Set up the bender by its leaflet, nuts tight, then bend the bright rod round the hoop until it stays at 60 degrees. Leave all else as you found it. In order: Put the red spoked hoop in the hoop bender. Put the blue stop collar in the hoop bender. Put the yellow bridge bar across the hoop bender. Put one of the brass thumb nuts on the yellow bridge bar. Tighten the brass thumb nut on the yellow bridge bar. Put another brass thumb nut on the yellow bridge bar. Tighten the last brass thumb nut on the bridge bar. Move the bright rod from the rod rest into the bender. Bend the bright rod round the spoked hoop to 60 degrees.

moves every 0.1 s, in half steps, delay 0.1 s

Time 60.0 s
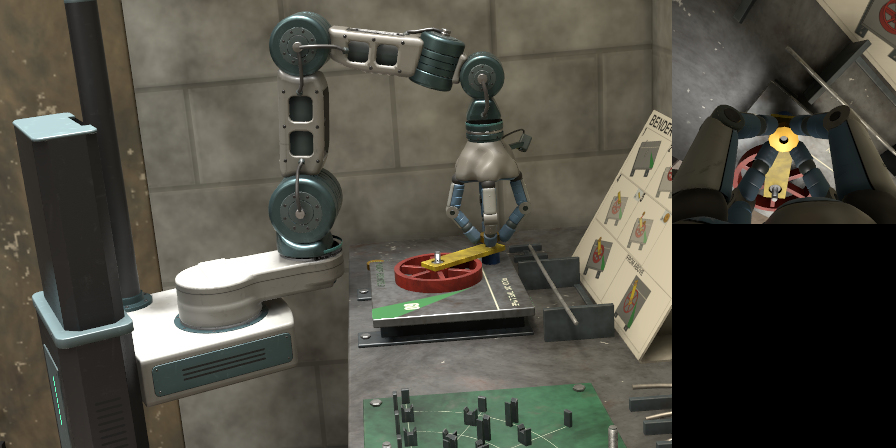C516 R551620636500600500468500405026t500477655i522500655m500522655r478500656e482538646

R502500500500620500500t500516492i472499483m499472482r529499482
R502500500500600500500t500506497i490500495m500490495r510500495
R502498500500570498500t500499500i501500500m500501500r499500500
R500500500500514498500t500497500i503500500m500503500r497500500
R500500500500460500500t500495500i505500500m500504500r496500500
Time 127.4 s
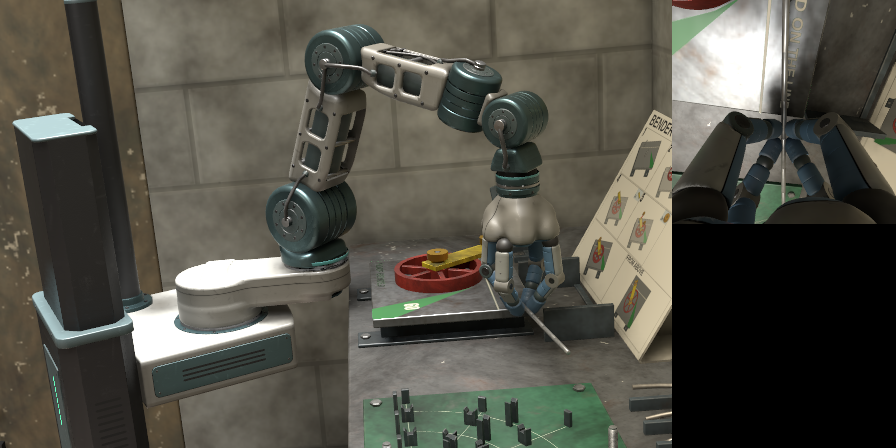C516 R553628575500600500579500439010t500485657i514500657m500514657r485500657e498542618

R498500512498502500500
R497500524496502500500
R493500536494502500500
R491500542
R491500544498502500500
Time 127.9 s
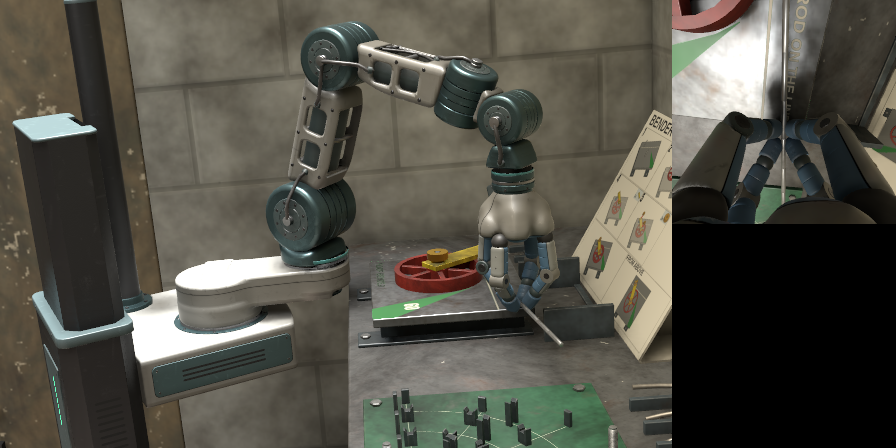C516 R552628581500600497578498438010t500485657i514500657m500514657r485500657e496541622

R493498542
R489500536500506500500
R483500530502510500500
R479500523504514500500
R480500515504514500500m500492497r508499496
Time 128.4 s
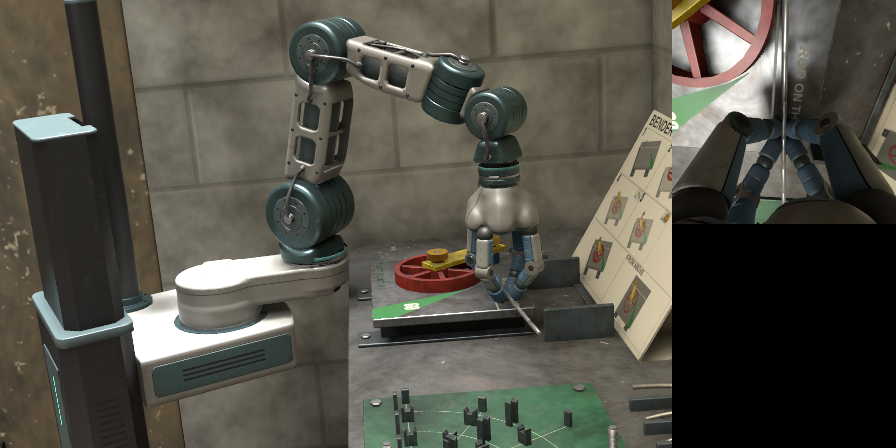C516 R548628591500600498574498432010t500485657i514500657m500514657r485500657e491539631

R488500508502510502500
hold
hold
hold
Rt500504499i494499497m500494497r506499497
Rt500501499i498500499m500498499r502500499
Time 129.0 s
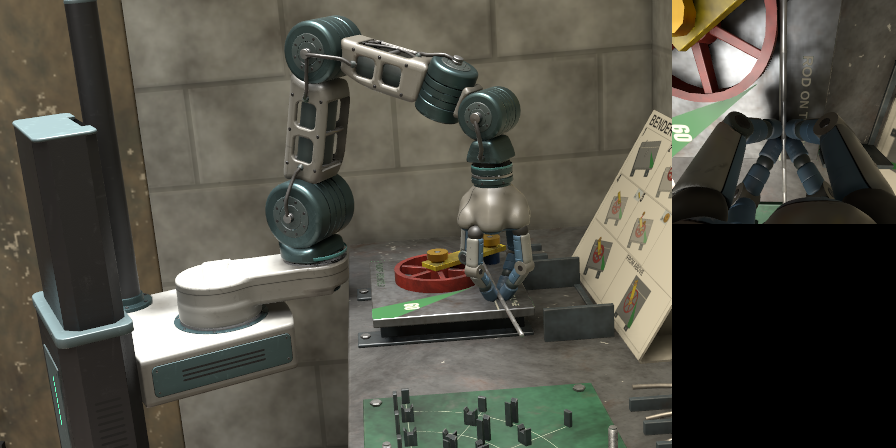C516 R546628592500600499571499429010t500485657i514500657m500514658r485500657e490539631

Rt500499500i501500500m500501500r499500500
Rt500497500i503500500m500503500r497500500
Rt500495500i505500500m500505500r495500500
Rt500486500i515500500m500516500r485500500
Ri513500500m500515499r488500500
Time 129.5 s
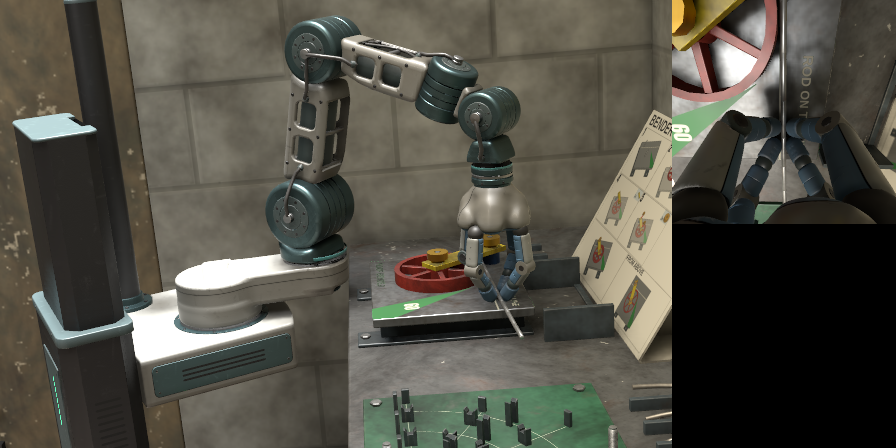C516 R546628592500600499571499429018t500481657i518500657m500518658r481500657e490539631

Rt500492500m500510499
Rm500503500r497500500
Ri501500500
R498498500
R498480498
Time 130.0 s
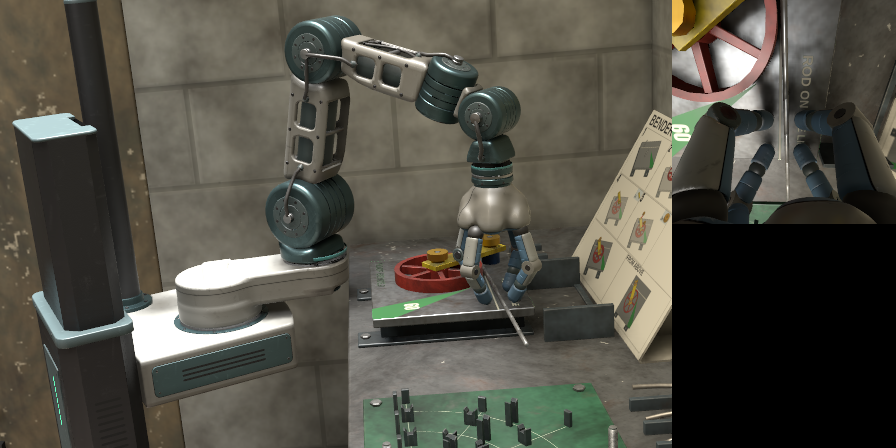C516 R546628592499600499570499429040t500470657i530500657m500530658r470500657e490539631

R500464490500496498500
R503462464500484498500
R506474434502472500500
R509492402502460502500
R511508384500450500500
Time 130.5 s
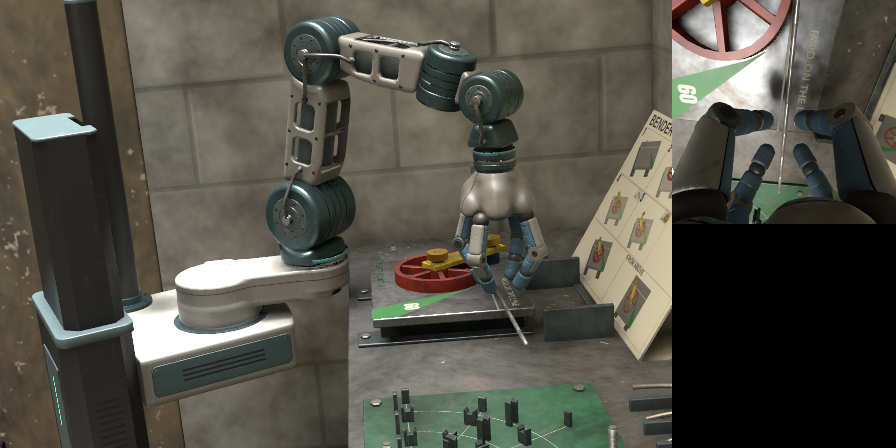C516 R547621582500600499580499440040t500470657i530500657m500529658r470500657e490539627

R510516376500446500500
R510516376500446500500
R511516380500448500500
R509516388500452498500
R506512414500462498500
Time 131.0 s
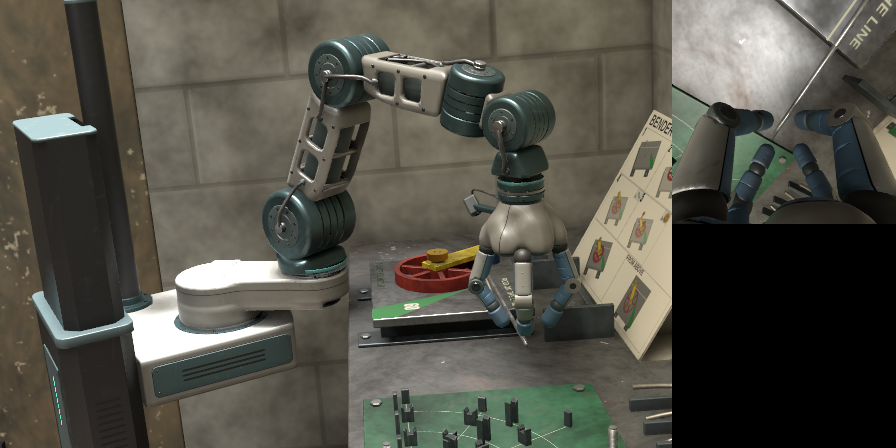C516 R550625547500600501599500488040t500470657i530500657m500529658r470500657e501546598

R504508442500474498500
R503502474
R500500492498496500500
hold
hold
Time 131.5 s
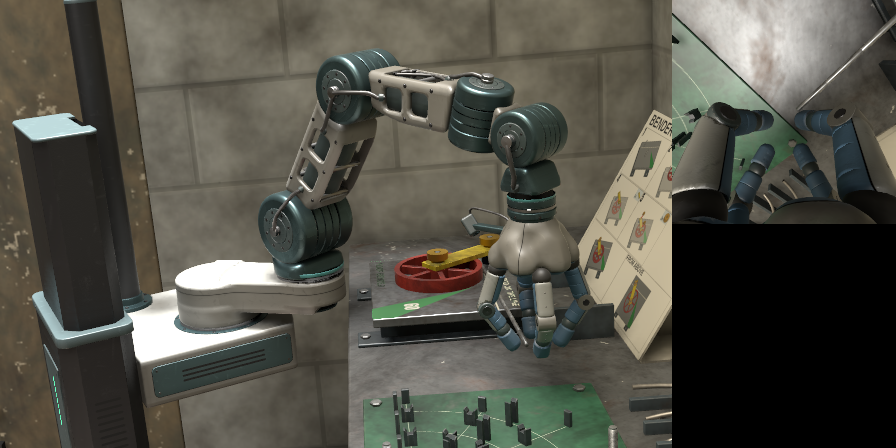C516 R550626539500600500600500500040t500470657i530500657m500529658r470500657e502549592

hold
hold
R508508502
R512516504500498500500
R508528504
R498534502
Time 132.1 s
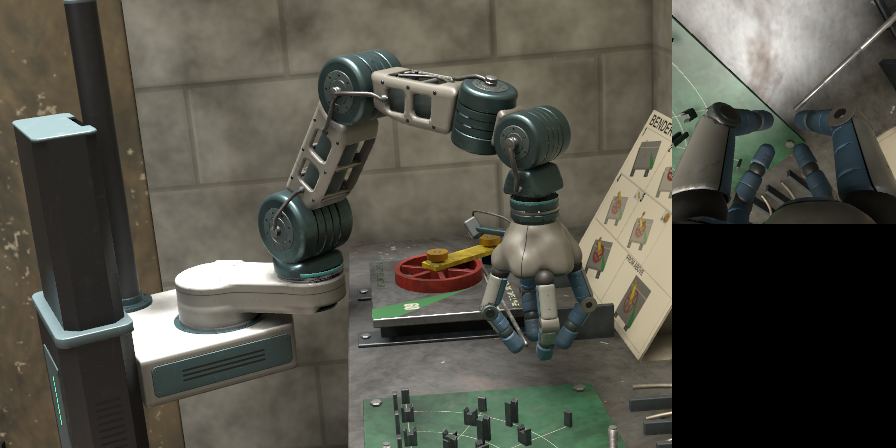C516 R552628540500600500600500501040t500470657i530500657m500529658r470500657e503550592

R476524501500506498500
R456510499500514498500
R444500500500516500500
R444500502500514500500
R444500506500512502500
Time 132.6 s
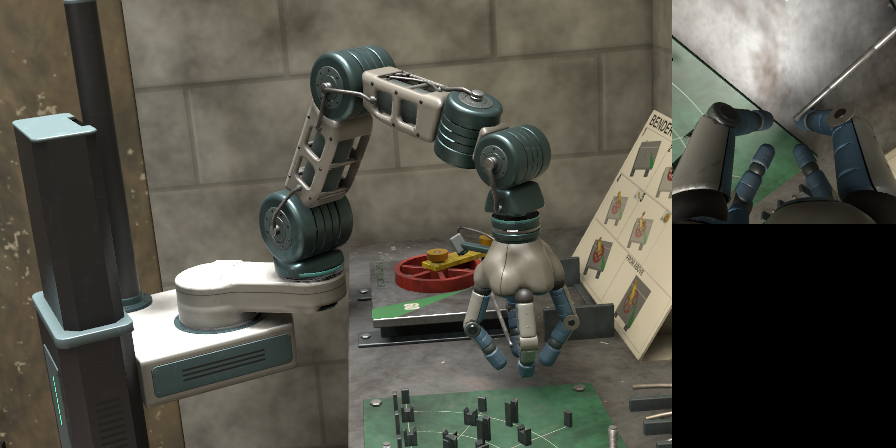C516 R543633540501600500600499492040t500470657i530500657m500529658r470500657e498546594

R438500508500512502500
R432500510502514502500e477486525
R424502512504516502500
R416502516504516504500
R414502518504516504500i502500501
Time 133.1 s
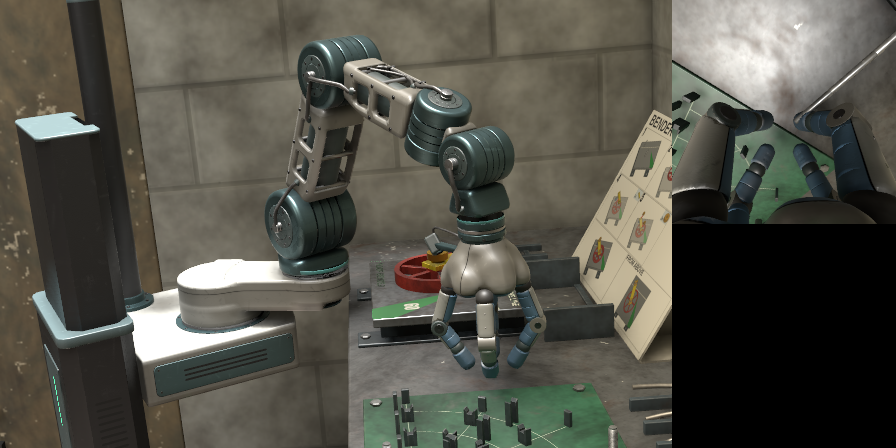C516 R533633542502600499597498477040t500470657i528500657m500529658r470500657e492543600

R417502522504516502500i502500501
R419502526504514502500
R419502530504514504500
R421502534504512504500
R421502538504514504500
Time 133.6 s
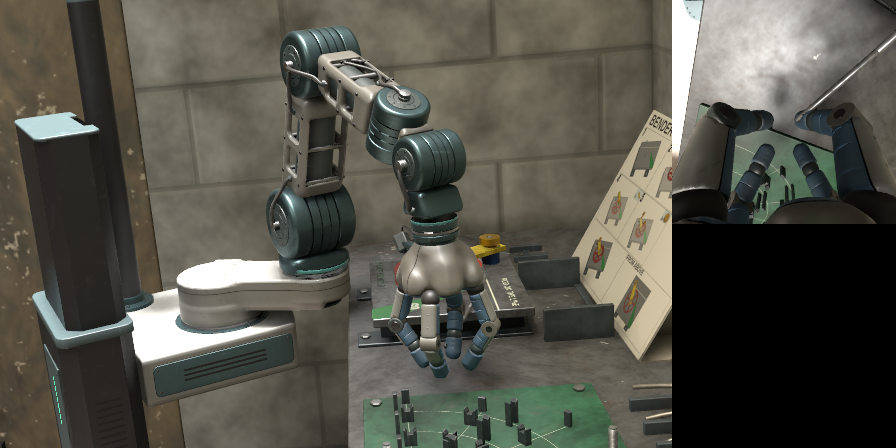C516 R519633545502600498591497459040t500470657i530500658m500529658r470500657e486540607

R419504542506514504500
R421504546506514504500
R425504548506512504500i499500500
R427504552504512504500
R428504556506512502500i498500499
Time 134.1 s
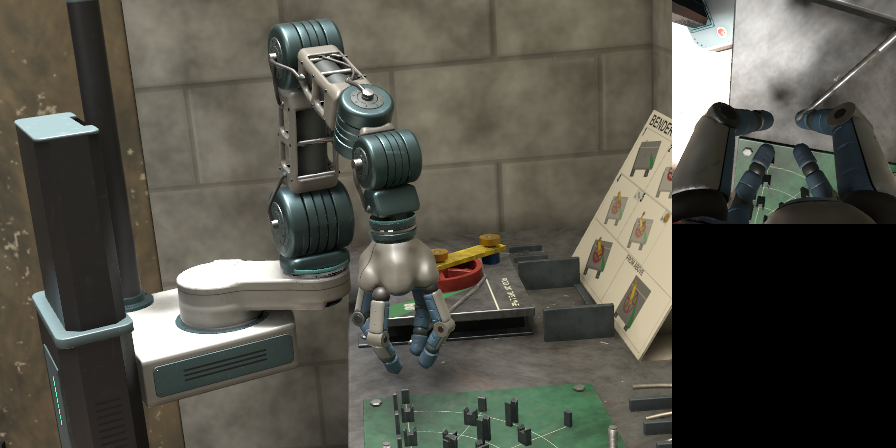C516 R506632551502600498581497442040t500470657i531500658m500529658r470500657e481538616

R430504560506514502500
R432504564506512504500
R436504568506512504500i497500499
R438504570506512504500i496500499
R440504572508512502500
